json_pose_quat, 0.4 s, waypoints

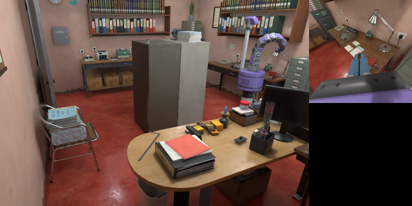R 483 -123 467, 75 52 -42, 57 -82 1, 7. Base. Camera -3048 -1194 887, 64 68 -37, 73 -68 0
{"arm": {"position": [0.483, -0.123, 0.467], "rotation": [0.159, -0.802, -0.254, -0.516], "gripper": 0.007}, "base": [0.000, 0.000, 0.000]}

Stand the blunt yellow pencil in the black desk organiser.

{"arm": {"position": [0.482, -0.120, 0.468], "rotation": [0.158, -0.802, -0.255, -0.516], "gripper": 0.000}, "base": [-0.016, -0.014, -0.047]}
